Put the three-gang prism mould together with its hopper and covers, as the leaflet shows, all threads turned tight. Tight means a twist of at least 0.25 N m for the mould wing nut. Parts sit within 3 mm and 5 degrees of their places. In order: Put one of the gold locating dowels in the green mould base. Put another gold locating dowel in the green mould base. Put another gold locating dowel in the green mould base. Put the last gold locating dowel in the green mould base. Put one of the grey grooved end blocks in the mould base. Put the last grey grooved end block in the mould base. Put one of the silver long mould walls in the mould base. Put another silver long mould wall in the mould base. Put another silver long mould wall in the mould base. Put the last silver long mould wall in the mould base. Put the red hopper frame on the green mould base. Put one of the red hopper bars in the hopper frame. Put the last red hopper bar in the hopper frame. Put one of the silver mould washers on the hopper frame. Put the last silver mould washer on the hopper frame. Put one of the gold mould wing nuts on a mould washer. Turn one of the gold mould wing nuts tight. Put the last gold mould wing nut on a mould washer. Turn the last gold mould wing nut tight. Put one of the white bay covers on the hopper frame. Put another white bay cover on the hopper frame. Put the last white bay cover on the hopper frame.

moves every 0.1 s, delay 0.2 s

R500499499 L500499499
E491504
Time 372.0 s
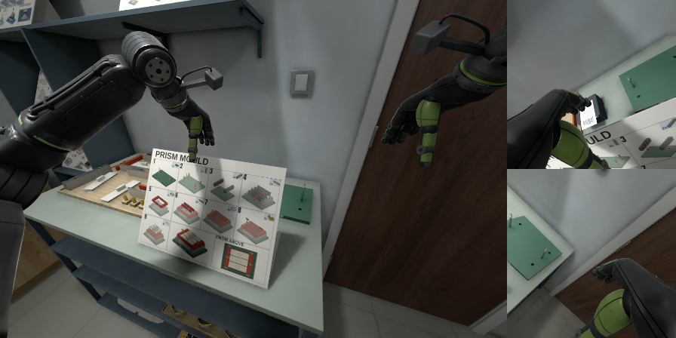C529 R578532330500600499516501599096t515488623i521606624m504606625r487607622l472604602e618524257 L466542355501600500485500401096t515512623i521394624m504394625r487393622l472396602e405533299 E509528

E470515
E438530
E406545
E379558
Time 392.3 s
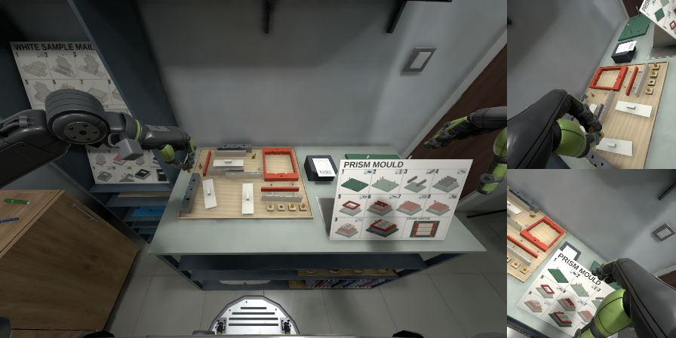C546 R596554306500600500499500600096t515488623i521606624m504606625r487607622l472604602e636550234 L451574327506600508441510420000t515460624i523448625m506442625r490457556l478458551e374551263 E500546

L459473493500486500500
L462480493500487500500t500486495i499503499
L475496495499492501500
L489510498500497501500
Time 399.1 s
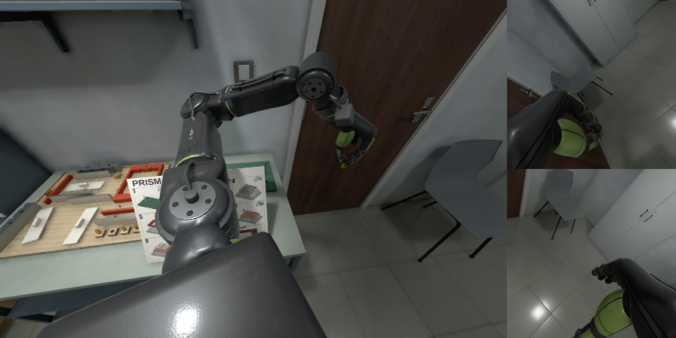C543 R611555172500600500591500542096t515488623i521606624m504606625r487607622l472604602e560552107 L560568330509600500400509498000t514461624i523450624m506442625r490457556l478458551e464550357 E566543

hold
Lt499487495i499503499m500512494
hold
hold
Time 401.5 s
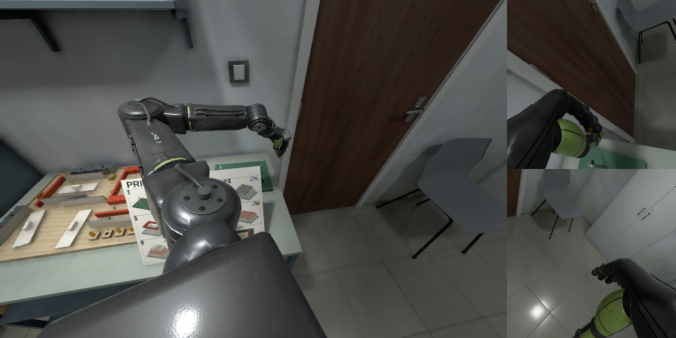C543 R611555173500600500591500542096t515488623i521606624m504606625r487607622l472604602e562551107 L524609391506600506434508425000t514461624i523451624m506442625r490457556l478458551e435548342 E566543

L478529535501485500500
L480532533500486500500
L482535530500488500500
L487539522501491500500
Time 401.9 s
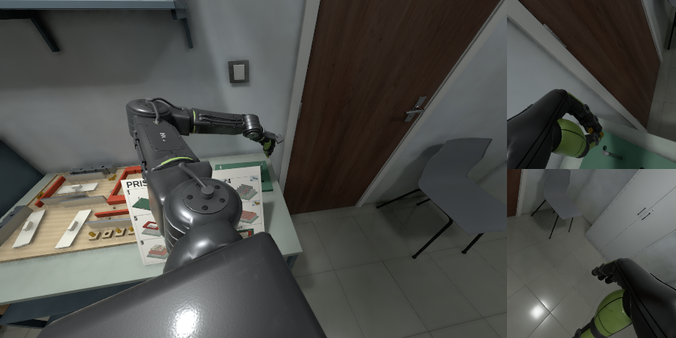C543 R611555173500600500591500542096t515488623i521606624m504606625r487607622l472604602e562551107 L516621405505600507450508414000t514461624i523451624m506442625r490457556l478458551e439549345 E566543

L491540514501494500500t501486495i500502500
L496532506
L499521501
L500510499i499502499m499513493
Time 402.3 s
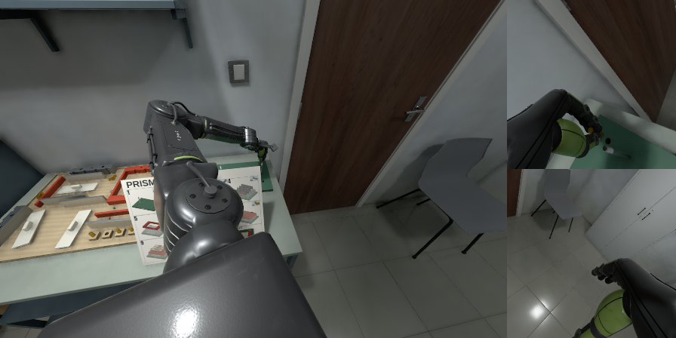C543 R611555173500600500591500542096t515488623i521606624m504606625r487607622l472604602e562551107 L511638412504600507459508409000t515461624i523451624m506442625r490457556l478458551e446552349 E566543

hold
hold
hold
hold
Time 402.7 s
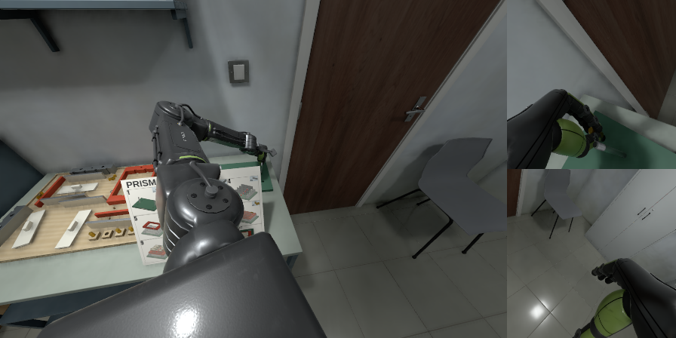C543 R611555173500600500591500542096t515488623i521606624m504606625r487607622l472604602e562551107 L511641412504600508459509409000t515461624i523450624m505443624r490457556l478458551e447553349 E566543

hold
L501498500
hold
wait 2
L498503501501500500500
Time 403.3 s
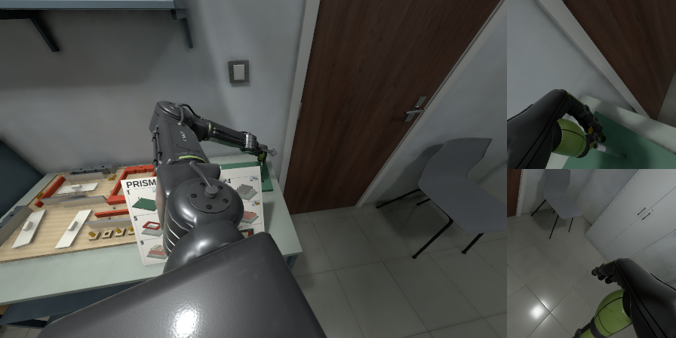C543 R611555173500600500591500542096t515488623i521606624m504606625r487607622l472604602e562551107 L512640412504600508459509409000t515461624i523450624m505443624r490457556l478458551e447553349 E566543

L495507502
L496508502
L498507501
L499504500
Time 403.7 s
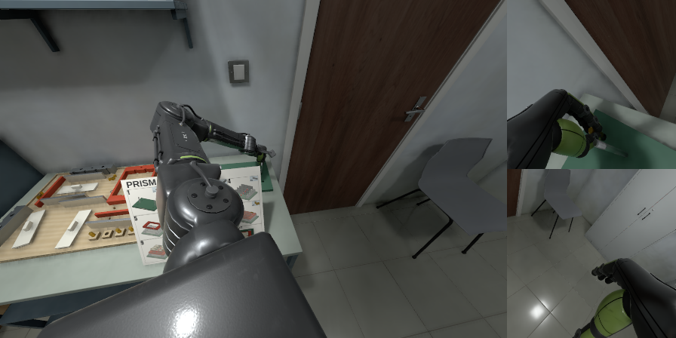C543 R611555173500600500591500542096t515488623i521606624m504606625r487607622l472604602e562551107 L510643413504600508459509409000t515461624i523450624m505443624r490457556l478458551e448553350 E566543

hold
hold
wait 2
L500500500
L500502500
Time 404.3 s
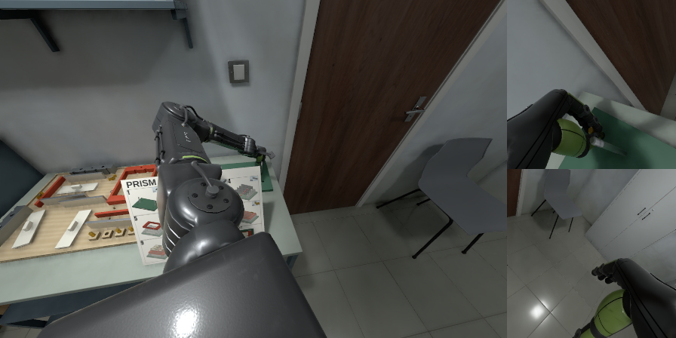C543 R611555173500600500591500542096t515488623i521606624m504606625r487607622l472604602e562551107 L510645413504600508459509409000t515461624i523450624m505443624r490457556l478458551e449554350 E566543

L500503499
L500503499
L500503500
L500503500
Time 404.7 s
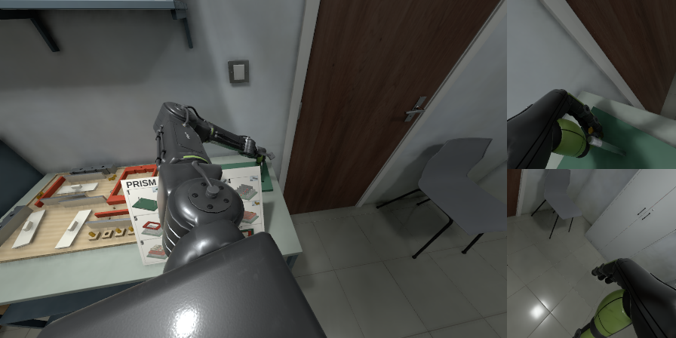C543 R611555173500600500591500542096t515488623i521606624m504606625r487607622l472604602e562551107 L510646413504600508459509409000t515461624i523450624m505443624r490457556l478458551e449554351 E566543

L500503499
L500503499
L500503500
hold
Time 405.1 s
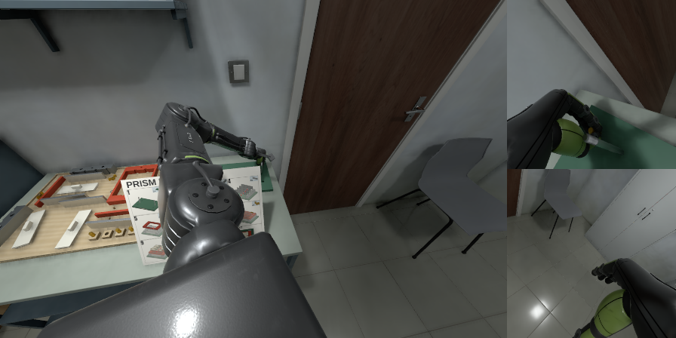C543 R611555173500600500591500542096t515488623i521606624m504606625r487607622l472604602e562551107 L510648413504600508459509409000t515461624i523450624m505443624r490457556l478458551e450555351 E566543

L500501499
Lt499486495i499503499
hold
L500499500
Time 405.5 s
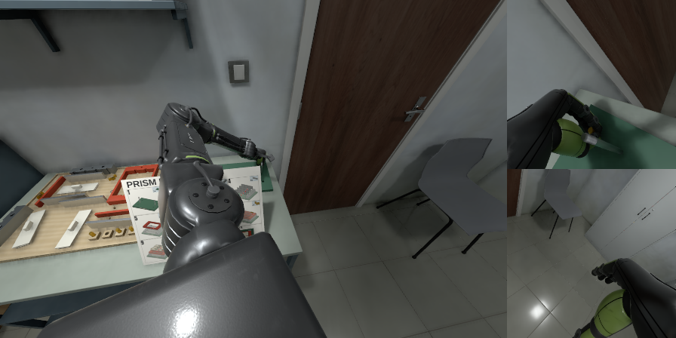C543 R611555173500600500591500542096t515488623i521606624m504606625r487607622l472604602e562551107 L510648413504600509459509409000t515461624i523451624m505443624r490457556l478458551e451555351 E566543

hold
hold
hold
hold
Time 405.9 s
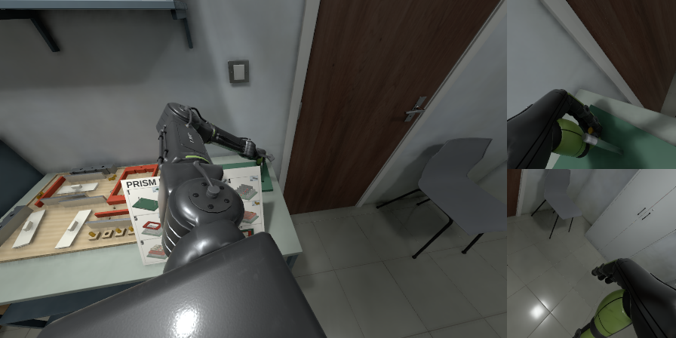C543 R611555173500600500591500542096t515488623i521606624m504606625r487607622l472604602e562551107 L510648413504600508459509409000t515461624i523451624m505443624r490457556l478458551e451555351 E566543

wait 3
Lt499487495m500512494
Lt499494498i500501499m500506497
Lt500501500i500499500m500499500
Lt500502500i500497500m500498500
Lt500504500i500496500m500496500
Lt500509500i501485501m500491500r500502502l500501502
Lt500511500i501483501m501490500r500501504l500501503
